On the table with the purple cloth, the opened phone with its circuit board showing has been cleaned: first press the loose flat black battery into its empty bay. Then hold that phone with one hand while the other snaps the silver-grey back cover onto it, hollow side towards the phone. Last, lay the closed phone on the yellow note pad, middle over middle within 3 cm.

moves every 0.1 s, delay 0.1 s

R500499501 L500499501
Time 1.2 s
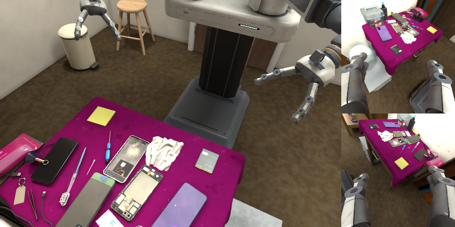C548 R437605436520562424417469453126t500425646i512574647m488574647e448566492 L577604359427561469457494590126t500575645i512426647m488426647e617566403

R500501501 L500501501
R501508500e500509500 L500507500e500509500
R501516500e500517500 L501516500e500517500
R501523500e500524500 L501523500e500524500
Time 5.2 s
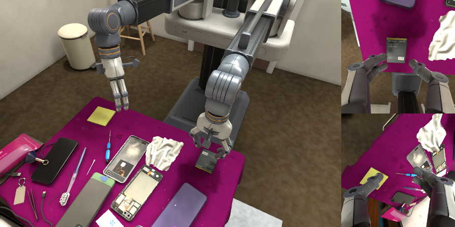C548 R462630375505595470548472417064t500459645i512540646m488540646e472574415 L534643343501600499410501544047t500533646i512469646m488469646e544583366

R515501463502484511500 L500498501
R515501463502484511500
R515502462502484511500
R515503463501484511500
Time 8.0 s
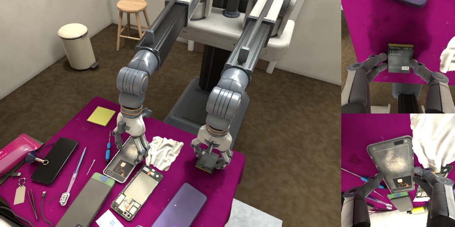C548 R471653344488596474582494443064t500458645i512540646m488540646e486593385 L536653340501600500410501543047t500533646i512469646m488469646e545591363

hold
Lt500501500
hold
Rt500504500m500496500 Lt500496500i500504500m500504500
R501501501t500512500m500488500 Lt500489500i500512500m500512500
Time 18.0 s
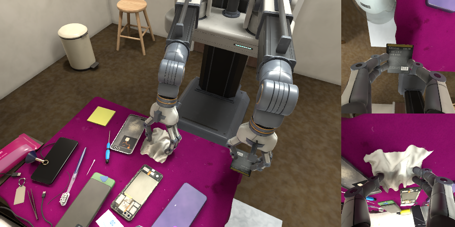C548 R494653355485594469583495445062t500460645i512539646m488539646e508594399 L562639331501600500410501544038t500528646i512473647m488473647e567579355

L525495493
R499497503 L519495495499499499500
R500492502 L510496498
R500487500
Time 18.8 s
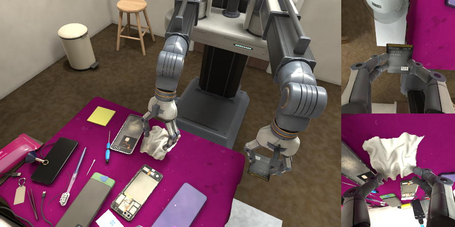C548 R493646352484593467582494444063t500458645i512539646m488539646e507589399 L570638328502600499410502543038t500528646i512473647m488473647e574578353

R495498454491506504500
R494499455491506504500
R496499463493505503500
R497499472494504503500
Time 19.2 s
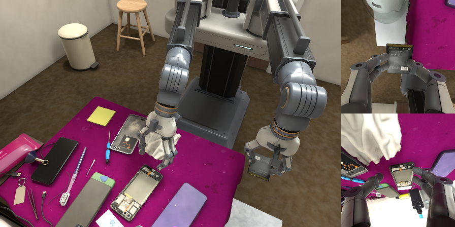C548 R490645332475587459577492437063t500459645i512539646m488539646e509591383 L570638328502600499410502543038t500528646i512473647m488473647e574578353

R498499485
R499499495
hold
hold
R501509504500500499500
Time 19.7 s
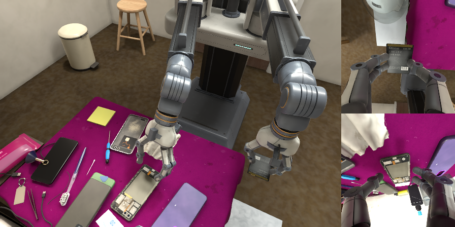C548 R489646328473586456576491436063t500459645i512539646m488539646e510592380 L570638328502600499410502543038t500528646i512473647m488473647e574578353

R502518505501501499500
R500519503501501499500
R499512499
R499505499
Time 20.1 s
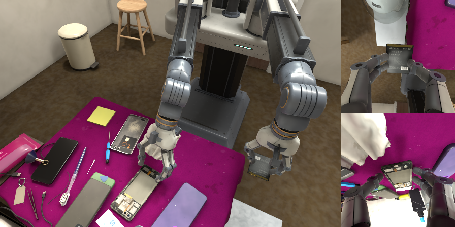C548 R489652329473586457575491435063t500459645i512539646m488539646e510597380 L570638328502600499410502543038t500528646i512473647m488473647e574578353

R500501500
hold
Rt500501500
Rt500504500i500496500m500496500
Rt500512500i500488500m500488500
R500500500
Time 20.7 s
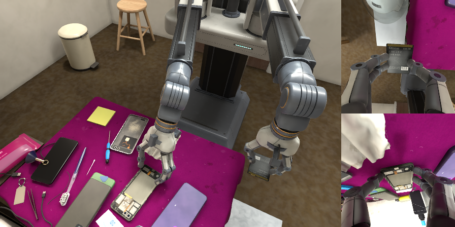C548 R489653329473586457575491435062t500459645i512539646m488539646e510598380 L570638328502600499410502543038t500528646i512473647m488473647e574578353

Rt500512500i500489500m500490500
Rt500501500i500501500
Rt500503499i500497499m500499500
Rt500507498i500494498m500498499
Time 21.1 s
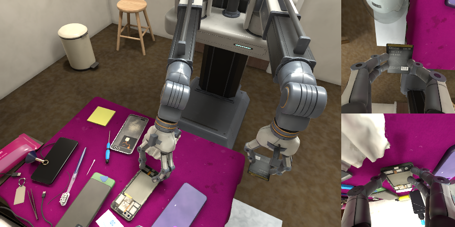C548 R489653329473586457575491435048t500466645i512535647m488527646e510598380 L570638328502600499410502543038t500528646i512473647m488473647e574578353

Rt500511497i500490498m500495498
Rt500512498
Rm500496499
hold
hold
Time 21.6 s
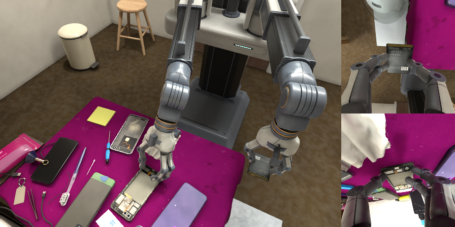C548 R489653329473586457575491435045t500467645i512536646m488522645e509598380 L570638328502600499410502543038t500528646i512473647m488473647e574578353

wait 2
R504500500
R509500500500501500500
R514500500499501500500
R517500501499502500500
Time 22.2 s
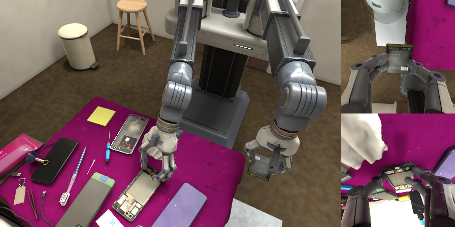C548 R491653328473586458575491434044t500467645i512537647m488521645e511598379 L570638328502600499410502543038t500528646i512473647m488473647e574578353

R518500502
R518500501499501500500
R518500501499502500500
R518500502
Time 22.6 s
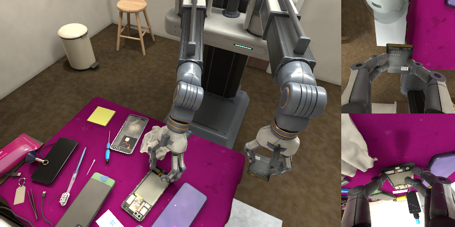C548 R497653328471586457574491433044t500468645i512537647m488521645e517598380 L570638328502600499410502543038t500528646i512473647m488473647e574578353

R520500504500502500500
R520500508
R520500514501501499500
R519500521502500498500
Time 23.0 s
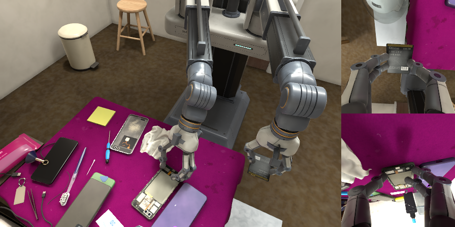C548 R505653330470585458572491431044t500468645i512538647m488521645e524598381 L570638328502600499410502543038t500528646i512473647m488473647e574578353

R518500524502500498500
R518500525502500498500
R517500525503501498500
R517500525503501498500
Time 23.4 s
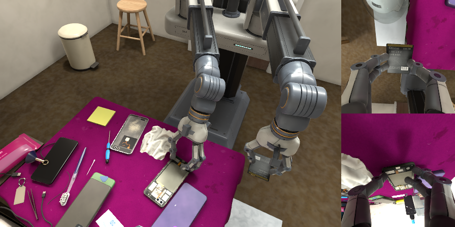C548 R512653339472587460572491431044t500469645i512538647m488521645e529597388 L570638328502600499410502543038t500528646i512473647m488473647e574578353

R517500525503500498500
R518500525503500498500
R517500524503499498500
R517500523
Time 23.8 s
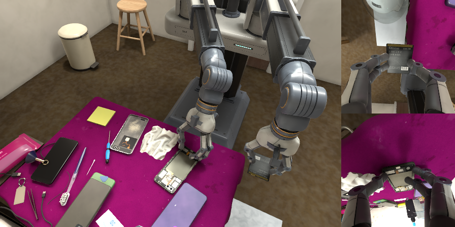C548 R519652348474589463571492430044t500469645i512538647m488521645e534596395 L570638328502600499410502543038t500528646i512473647m488473647e574578353

R517500523502498499500
R517500522503497499500
R516500520503496499500
R516500518503495499500
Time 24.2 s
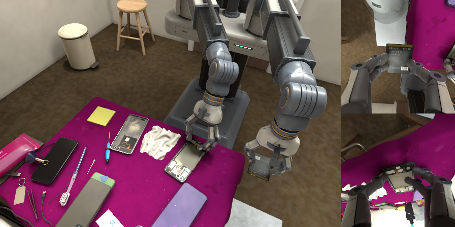C548 R526652356477591465573492432044t500469645i512538647m488521645e539595402 L570638328502600499410502543038t500528646i512473647m488473647e574578353

R516500518502494499500
R516500517502494499500
R516500517502493499500
R516500516502493499500
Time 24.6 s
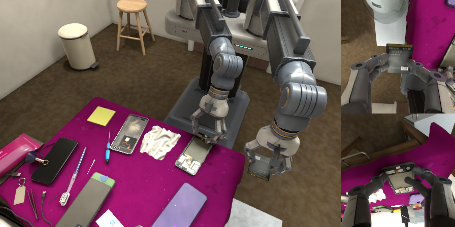C548 R533652363481592465578493438044t500469645i512538647m488521645e542595409 L570638328502600499410502543038t500528646i512473647m488473647e574578353

R513500514502495499500
R510500511502496499500
R506500507
hold
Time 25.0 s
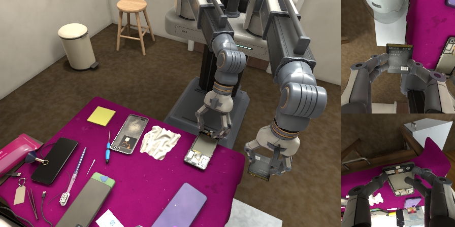C548 R538653367485593466582493443044t500469645i512538647m488521645e544594413 L570638328502600499410502543038t500528646i512473647m488473647e574578353

hold
hold
Rt500507498i500488498m500502500
Rt500500499i500494499m500509501
Rt500492500i500500499m500516502
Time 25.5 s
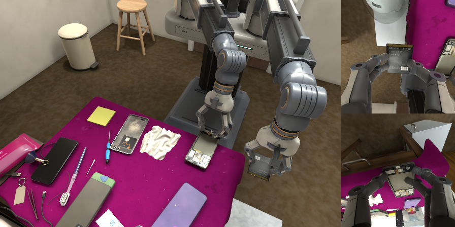C548 R538653367485593466582493443044t500469645i512538647m488522645e544594414 L570638328502600499410502543038t500528646i512473647m488473647e574578353

Rt500490501i500503500m500517502
Rt500489501
Rt500491500
Rt500494500m500503500
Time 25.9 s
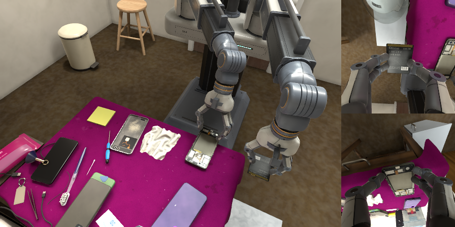C548 R538653368485593466582493443061t500460646i512540646m488538647e545594413 L570638328502600499410502543038t500528646i512473647m488473647e574578353

Rt500499500
Rt500502500
R500498501i500501500
hold
R500497502i500501500
R501496502
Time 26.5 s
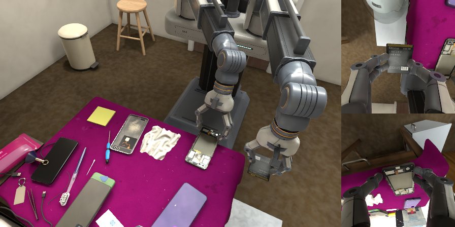C548 R538653368485593466582493443066t500458645i512541647m488541647e545594414 L570638328502600499410502543038t500528646i512473647m488473647e574578353

R501494502
R501491503i500499500
R501488505
R501482504
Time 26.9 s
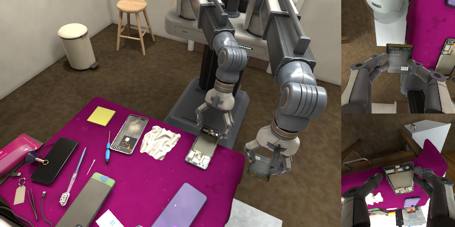C548 R538651368485593466582493443066t500458645i512541647m488541647e545593414 L570638328502600499410502543038t500528646i512473647m488473647e574578353

R500475500
R489471497501499500500 L495499505
R471473497504496499500 L486500511
R454481498507494498500 L475501520500501500500
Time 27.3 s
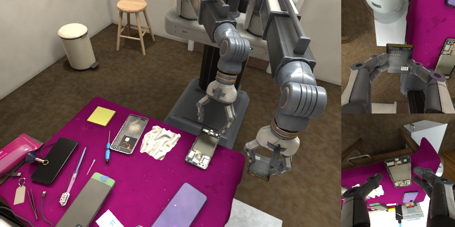C548 R537642368485593466582493444066t500458645i512540647m488541647e544585414 L569638328502600499410502543038t500528646i512473647m488473647e573578354

R445490499508493498500 L466501527
R442496500509493498500 L461502531
R441498500509492498500 L459502533
R441499500509492498500 L459502533
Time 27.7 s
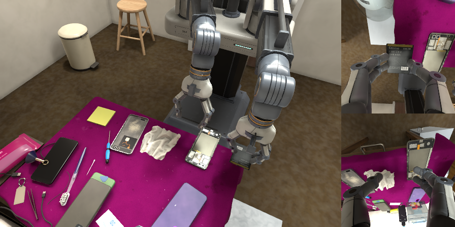C548 R517637368491597475587496451066t500458645i512540647m488541647e524580409 L557639338502600499410502544038t500528646i512473647m488473647e563579363

R442499500509493498500 L458502533500501501500
R442499500509493498500 L462506530
R442498500509492498500 L469511525501501500500
R443500500509492498500 L479514517
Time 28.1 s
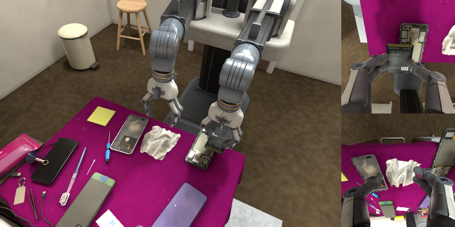C548 R493637369497599487592498461066t500458645i512540647m488541647e501578401 L541641351501600499410502545038t500528646i512473647m488473647e550581375

R445503499508493498500 L490514508
R458508500506495499500 L498510502
R478513501 L501505501500500501500
R494512501501499500500
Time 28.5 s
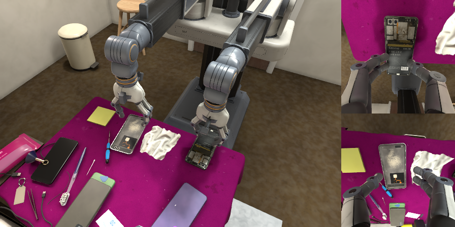C548 R470640369501600499595498470066t500458645i512540647m488541647e479581394 L535647356502600500411502545038t500528646i512473647m488473647e546586378

R500507501
hold
hold
hold
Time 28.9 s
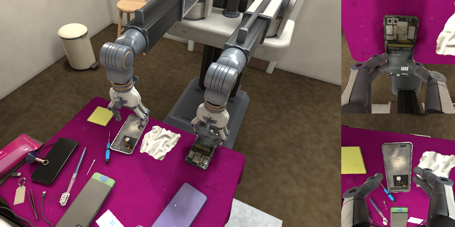C548 R470643370502600499596498471066t500458645i512540647m488541647e478582394 L535647356501600500411501545038t500528646i512473647m488473647e546586379

hold
hold
R501498500
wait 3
L500505500
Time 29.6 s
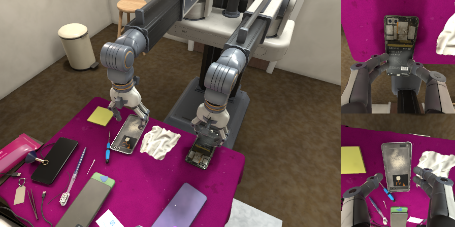C548 R470643369501600499596498471066t500458645i512540647m488541647e479582393 L535647356501600500411501545038t500528646i512473647m488473647e546586379

L499512501
L499513501
L500508501
hold
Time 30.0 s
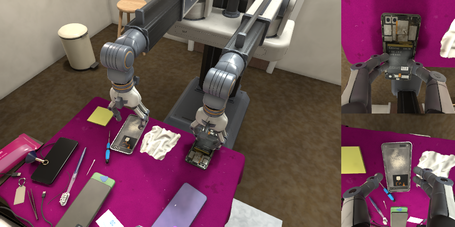C548 R470643369501600499596498471066t500458645i512540647m488541647e479582393 L535652356501600500411501545038t500528646i512473647m488473647e546590378

L501500501
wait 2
L500501501
L500503501
L500505500
L501506500
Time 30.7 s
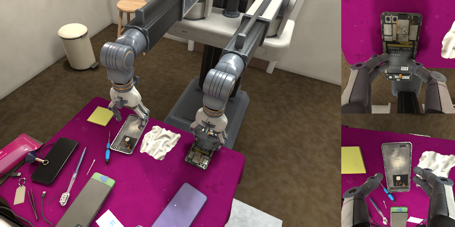C548 R470643369501600499596498471066t500458645i512540647m488541647e479582393 L535652356501600499411501545038t500528645i512473647m488473647e546590378

L501507501
L501507501
L501507501500500500500
hold
L500505501
L500502501
L501501501
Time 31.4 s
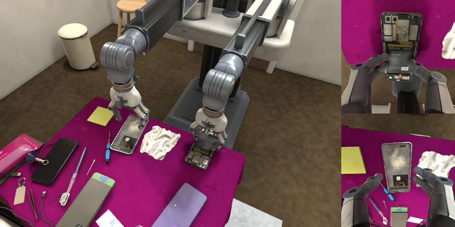C548 R470643369501600499596498471066t500458645i512540647m488541647e479582393 L535652356501600499411502545038t500528645i512473647m488473647e545591378

L501499501
hold
hold
R501504501 Lt500479493i500516495m500516495
R501509501 Lt500488497i500509498m500509498
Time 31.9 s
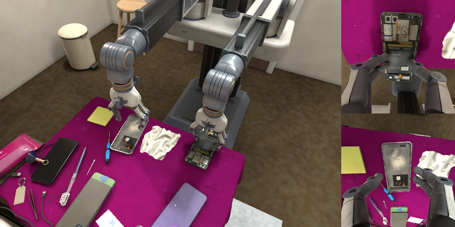C548 R470643369501600499596498471066t500458645i512540647m488541647e479582393 L535652356501600500411501545038t500529645i512473647m488473647e546591379

R501515501 L500498501t500499499i500500499m500500499
R501518501500501500500 L500497501t500503500i500497500m500497500
R501517502 L500496500i500496500m500496500
R501513501 L501494500
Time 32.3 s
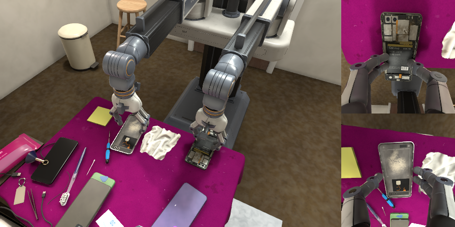C548 R470651370502600499595498470066t500458645i512540647m488541647e479589393 L535652356501600500411501545041t500530645i512471647m488471647e546590379

R501508501 L501492501i500498500m500498500
R501505501 L500490501
L500488501
Rt500501500i500501500 L500486500
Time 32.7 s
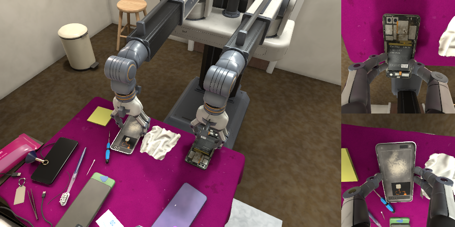C548 R470653370501600499595499470066t500457645i512540647m488541647e479591394 L535649356501600499411501545044t500531645i512470647m488470647e546588379

L500486501
L500487501
Rt500502501 L500492501i500501500
hold
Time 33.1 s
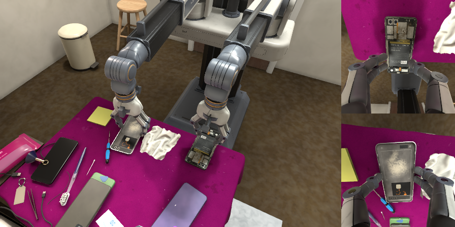C548 R470653370501600499595499470067t500457645i512541646m488541647e479591394 L535644356501600499411501545045t500531645i512470647m488470647e546584379

Ri500499500
hold
Rt500505500i500496500m500496500
Rt500512500i500488500m500488500
R500500501i500488500
R500501501t500508500i500493500m500493500
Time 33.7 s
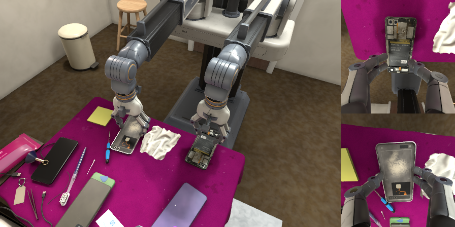C548 R470652370501600499595499470056t500463646i512536647m488536647e479590393 L535644356501600499411501545044t500531645i512470647m488470647e546584379

Rt500507498i500495499m500495499
R500502501t500514497i500489498m500489498
Rt500520495i500484497m500484497
Rm500484497
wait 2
R500500501
R500499501
R500497501
R500495501
R500491501
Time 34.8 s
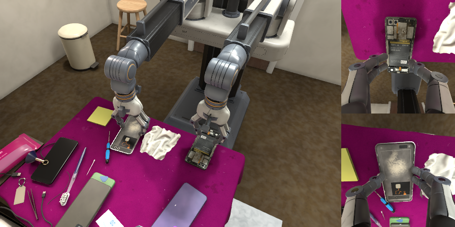C548 R470652370501600499595498470056t500463646i512536647m488536647e479590394 L535644356501600500411501545044t500531645i512470647m488470647e546584379

R500488501
R500484501
R500481500
R501480500
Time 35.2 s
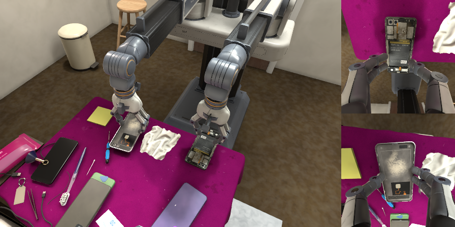C548 R470648370502600499595498470056t500463646i512536647m488536647e479587394 L535644356501600499411501545044t500531645i512470647m488470647e546583379

R501482501
R501489501
hold
hold
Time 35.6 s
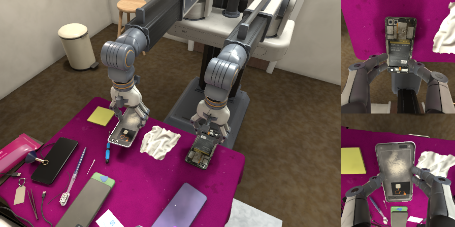C548 R470642370502600499595498470056t500463646i512536647m488536647e479582394 L535644356501600499411501545044t500531645i512470647m488470647e546583379

hold
R500498501
hold
R499498501
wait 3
R504495501499500496500 L504494498502500504500t500509500i500491500m500492500
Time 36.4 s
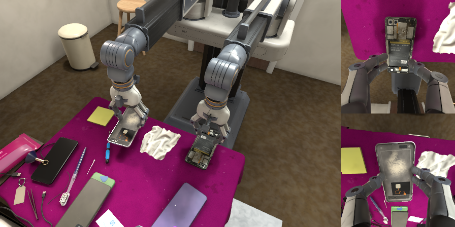C548 R470642370502600499595498470056t500463646i512536647m488536647e479581394 L535644356501600499411501545044t500531645i512470647m488470647e546583379

R509491500497500492500 L507490496504500508500t500510500i500490500m500490500
R513487500495501487500 L511485494506500513500
R516485500494502483500 L513483493507500516500
R517484499493502481500 L515481491508499518500
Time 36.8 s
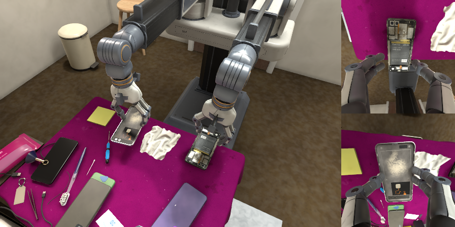C548 R473639369511599495595488470056t500463646i512536647m488536647e477580395 L537641354491600505411490545061t500540645i512462647m488462647e552581375

R518484498493501481500 L515481491508499518500
R518484499493501481500 L514481491508500518500
R519484499493501481500 L514481492509500518500
R519485499493502481500 L514482492509500519500
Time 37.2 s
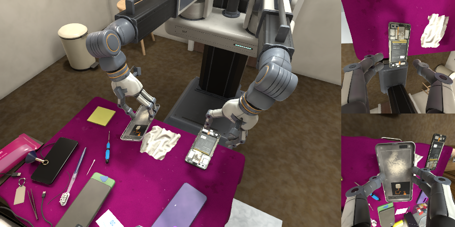C548 R481633368536592485587461471056t500463646i512536647m488536647e470578400 L542634351467593516417464541064t500541645i512461647m488460647e569578365

R519486499493502481500 L513484493508500519500
R521488498493501481500 L509487495508500518500
R521489498493501481500 L505489497509500518500
R523490497494501481500 L502491499509500518500
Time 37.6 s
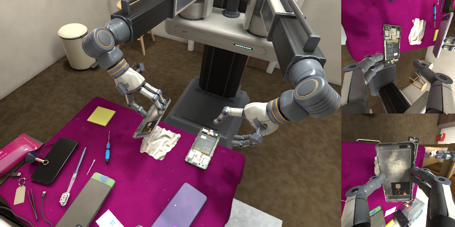C548 R490627367558577475573437474056t500463646i512536647m488536647e466581404 L546627348445579527429439535064t500541645i512461647m488460647e583580357

R524491497493502481500 L500493500508500518500
R526492496493502481500 L499494501508500518500
R526494496493501481500 L499495502509500518500
R527495495493501481500 L498495502509500518500
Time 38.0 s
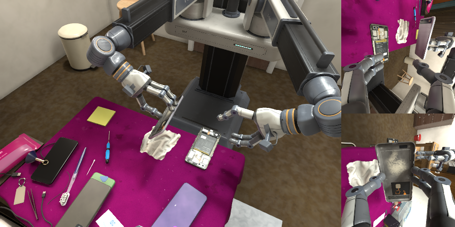C548 R500624365575557467553418480056t500463646i512536647m488536647e466589407 L546624348427559535447419526064t500541645i512461647m488460647e592587351

R528496495493501481500 L497496502508500518500
R529496495493502481500 L497496502508499518500
R529496495493502481500 L496496503509500519500
R529496495493502481500 L496496503509500519500
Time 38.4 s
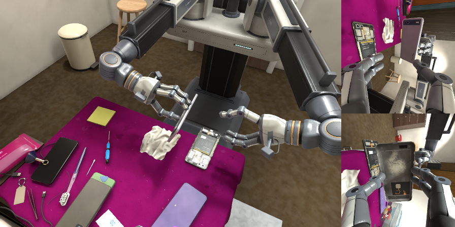C548 R512622361586531461529405488056t500463646i512536647m488536647e471600408 L545622348415534541469406515064t500541645i512461647m488460647e597599348

R528497495493501481500 L496496502508500518500
R524497496494501484500 L497496502507500515500
R519497497496501488500 L498497502505500511500
R510497499498501494500 L499497502503500506500
